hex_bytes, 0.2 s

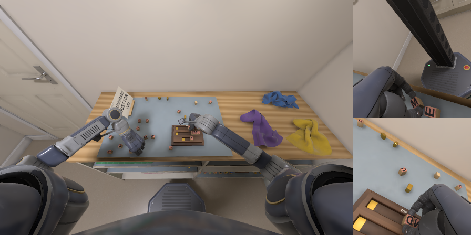R 81 611 367, -16 99 -1, 2 1 100, 8, tips 15 30 124, 16 62 125, 7 45 63, -10 42 56, -22 42 51. L -215 626 220, -1 100 0, -72 0 70, 8, tips 15 -30 125, 15 -63 126, 7 -44 74, -10 -40 66, -21 -39 59. Base. Head 0 54. Camera 664, 0 82 58, 100 0 0

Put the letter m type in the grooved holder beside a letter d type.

7FF8007FA800800800E357FF7D28077FE82A8068008008008008008008008008007FB8037518027EC7F3FFF8007C37EB8068287EB8008007EC8008008007FF7FF7F3800800800800800
